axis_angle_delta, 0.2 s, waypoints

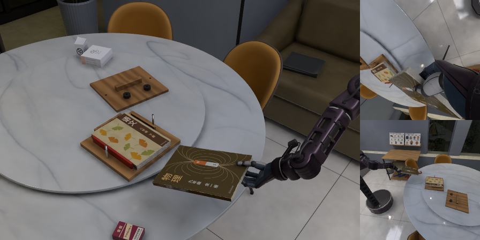R 393 -504 207, 75 -66 0, 0 0 -100, 7, tips 13 32 104, 17 51 105, 3 52 104, -10 52 102, -23 49 91. Base. Camera 798 190 1020, -23 -74 -63, -96 28 2

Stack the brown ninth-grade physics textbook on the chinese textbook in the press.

position: -0.2 0.1 0.3; rotation: 0.83 -0.29 -0.48 0.2; gripper: 0.0; thumb: 0.5 3.6 -2.3; index: 0.0 -2.0 -0.9; middle: 0.1 -1.0 -0.4; ring: 0.0 -0.4 -0.1; little: 0.0 0.0 0.1
base: 1.4 -1.6 -0.3
